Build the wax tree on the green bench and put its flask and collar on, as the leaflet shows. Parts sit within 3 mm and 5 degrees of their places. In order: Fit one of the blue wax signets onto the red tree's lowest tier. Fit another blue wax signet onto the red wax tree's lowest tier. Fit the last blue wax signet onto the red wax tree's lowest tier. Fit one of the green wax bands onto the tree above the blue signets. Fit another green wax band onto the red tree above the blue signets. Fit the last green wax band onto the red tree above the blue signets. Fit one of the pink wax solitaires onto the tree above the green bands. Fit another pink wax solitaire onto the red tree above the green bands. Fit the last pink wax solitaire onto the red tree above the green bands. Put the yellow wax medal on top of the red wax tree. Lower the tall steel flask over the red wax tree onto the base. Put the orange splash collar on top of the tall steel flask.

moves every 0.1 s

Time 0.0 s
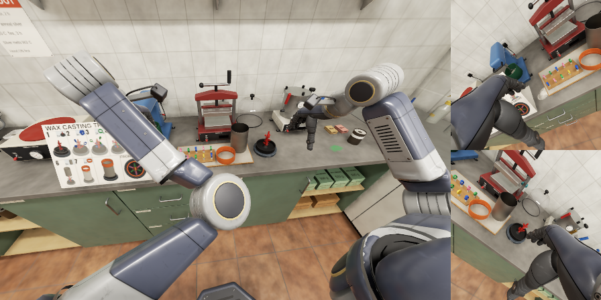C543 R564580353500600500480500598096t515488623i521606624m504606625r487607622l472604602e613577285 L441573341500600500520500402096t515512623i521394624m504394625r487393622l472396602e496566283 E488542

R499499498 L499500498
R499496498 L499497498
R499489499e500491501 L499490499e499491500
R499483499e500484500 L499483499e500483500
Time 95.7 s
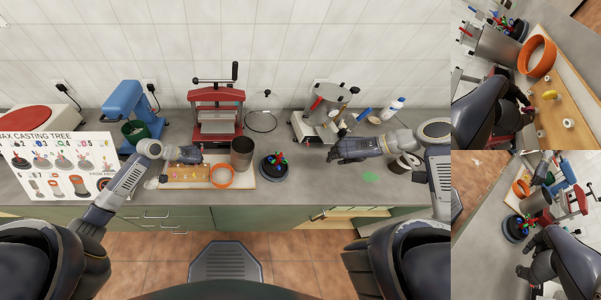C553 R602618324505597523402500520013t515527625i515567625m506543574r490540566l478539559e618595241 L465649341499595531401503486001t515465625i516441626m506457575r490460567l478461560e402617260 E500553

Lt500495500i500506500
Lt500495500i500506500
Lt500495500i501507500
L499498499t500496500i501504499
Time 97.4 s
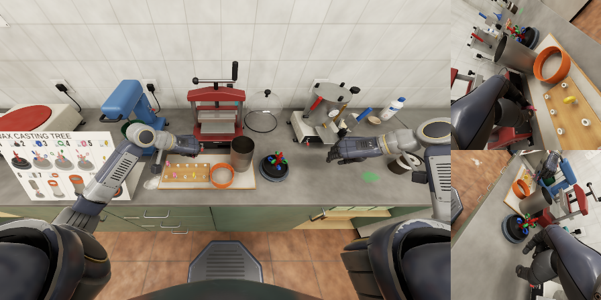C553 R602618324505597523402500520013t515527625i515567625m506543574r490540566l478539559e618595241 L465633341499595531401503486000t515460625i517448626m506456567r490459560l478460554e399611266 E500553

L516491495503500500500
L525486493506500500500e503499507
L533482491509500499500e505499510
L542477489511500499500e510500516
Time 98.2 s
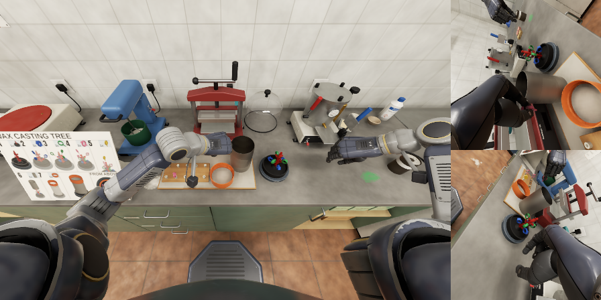C553 R601618324505597523402500520013t515527625i515567625m506543574r490540566l478539559e618595241 L498615335499583556401507488000t515460625i517448626m506456567r490459560l478460554e409610281 E500553

L550483487513500499500
L550492486513500499500
L551500486513500499500
L553506486514500499500e543504512
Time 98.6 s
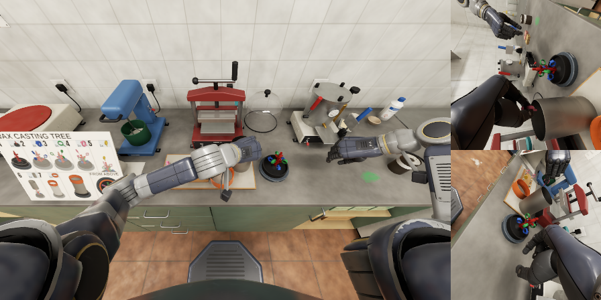C553 R601618324505597523402500520013t515527625i515567625m506543574r490540566l478539559e618595241 L521611330500571570401509490000t515460625i517448626m506456567r490459560l478460554e427611291 E500553

L554510486514500500500e544503509
L552513487513500500500e543503505
L547513488513501500500e540502502
L540512490511501500500e533501500
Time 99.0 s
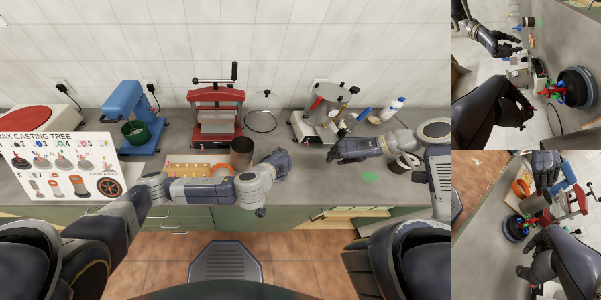C553 R601618324505597523402500520013t515527625i515567625m506543574r490540566l478539559e617595241 L544616325499556583401511492000t515460625i517448626m506456567r490459560l478460554e446612295 E500553

L532512494509500499500e527500499
L524515502507500499500
L517518509505501500500
L509517512
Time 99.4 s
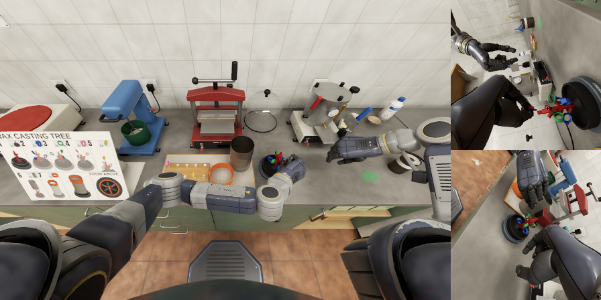C553 R601618324505597523402500520013t515527625i515567625m506543574r490540566l478539559e617595241 L557622326500546589401512493000t515460625i517448626m506456567r490458560l478460554e455612294 E500553

L503513510
L499507506
hold
hold
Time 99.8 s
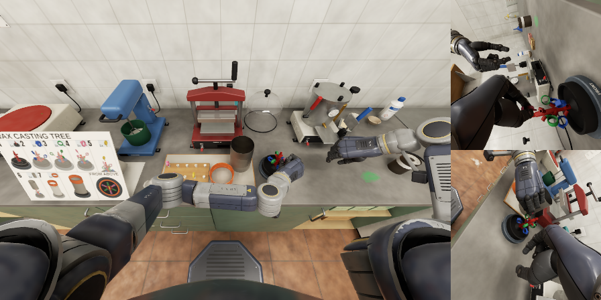C553 R601618324505597523402500520013t515527625i515567625m506543574r490540566l478539559e618595241 L558626329500546589401512494000t515460625i517448626m506456567r490458560l478460554e455612293 E500553

hold
hold
L499501501500499500500
L499503503499498501500
L498504503
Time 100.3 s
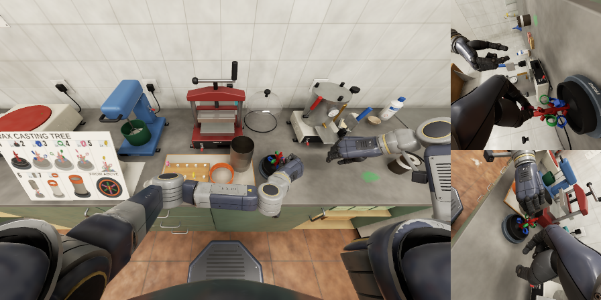C553 R601618324505597523402500520013t515527625i515567625m506543574r490540566l478539559e618595241 L558627330498547588401511492000t515460625i517448626m506456567r490458560l478460554e455612294 E500553

L498503503
L499504503501500500500
L499504503502500500500
L499504502502500500500
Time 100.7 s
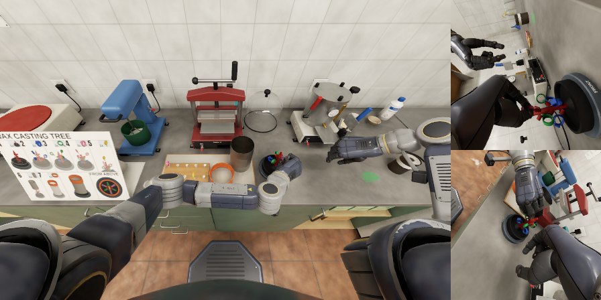C553 R601618324505597523402500520013t515527625i515567625m506543574r490540566l478539559e618595241 L557629332498546589401511492000t515460625i517448626m506456567r490458560l478460554e455612293 E500553

L499503502502500500500
L499503501502500500500
L499503501503500500500
L499502500505500500500
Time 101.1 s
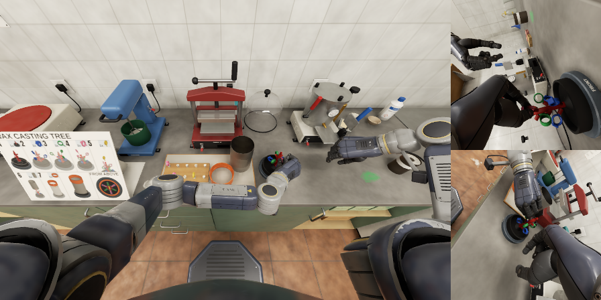C553 R601618324505597523402500520013t515527625i515567625m506543574r490540566l478539559e618595241 L557630333498543590401511493000t515460625i517448626m506456567r490458560l478460554e455613293 E500553

L499502498507500500500
L499501498507500500500
L499500499504500500500
L499500499502500500500
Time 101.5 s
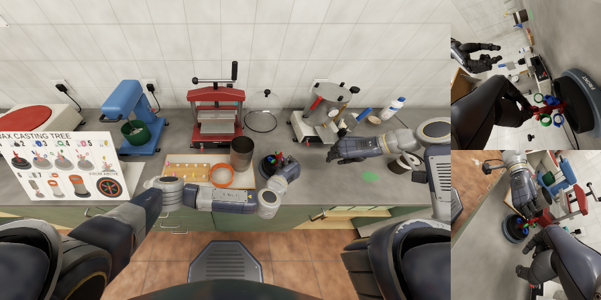C553 R601618324505597523402500520013t515527625i515567625m506543574r490540566l478539559e618595241 L558630333498535594401512494000t515460625i517448626m506456567r490458560l478460554e455614292 E500553

hold
hold
Lt501495498i501506498
Lt500498500i500502500
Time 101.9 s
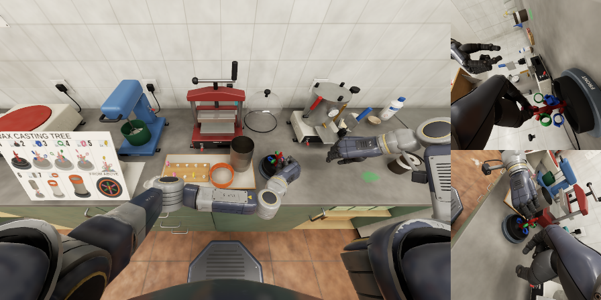C553 R601618324505597523402500520013t515527625i515567625m506543574r490540566l478539559e618595241 L558630332498534594401512494000t515460624i517449626m506456567r490458560l478460554e455614292 E500553

Lt500501500i500499500
Lt500505500i499492501m500500502r500500502l500500501
Lt500513499i498484499m500501505l500500502
Lt501515499i499484498m500501505r500500503l500500503
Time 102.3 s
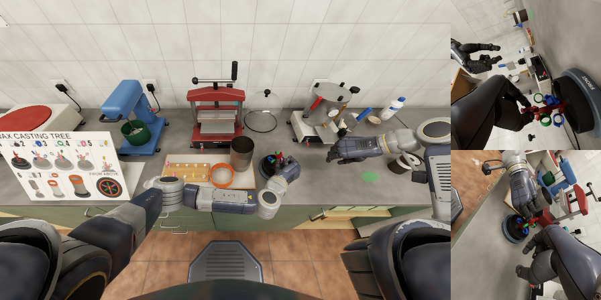C553 R601618324505597523402500520013t515527625i515567625m506543574r490540566l478539559e618595241 L557630332498534594401512494005t515468624i516440627m506456570r490459561l478460556e455614291 E500553

Lt501508500i499488498m500501505l500500502
Lt500501500i499496500m500500502r500500502l500500502
Lt500498500m500500502r500500502
hold
L499499497i500502500r500500502l500500501
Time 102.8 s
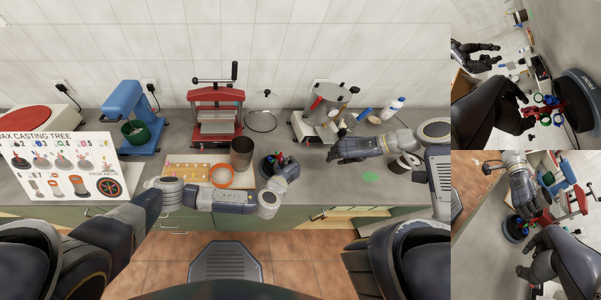C553 R601618324505597523402500520013t515527625i515567625m506543574r490540566l478539559e618595241 L557630332498534594401512494013t515473624i515433625m506457574r490459564l478460558e455614291 E500553

L499496491r500501501
L499493484l501501501
L499488480r500501501l501501501e504499500
L499483480e505497502
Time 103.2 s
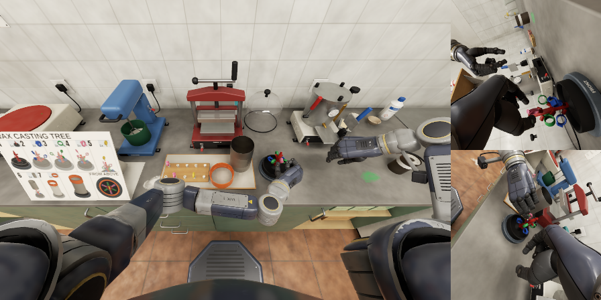C553 R601618324505597523402500520013t515527625i515567625m506543574r490540566l478539559e618595241 L557628327498534594401512494012t515473624i515434625m506457574r490460566l479461559e456615291 E500553

L496481485499500500500
L491482491497500500500
L483486497494499499500
L476491500491499499500
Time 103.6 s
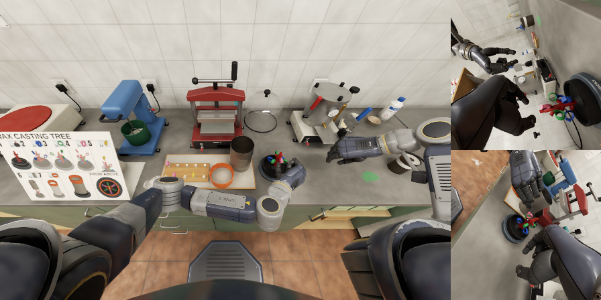C553 R601618324505597523402500520013t515527625i515567625m506543574r490540566l478539559e617595241 L554621323498539592401512493012t515473624i515434625m506457574r490460566l479461560e454615291 E500553

L467496501487500500500
L460499501484500500500e466504496
L456501502483500500500e462503494
L454502503482500500500e460502491
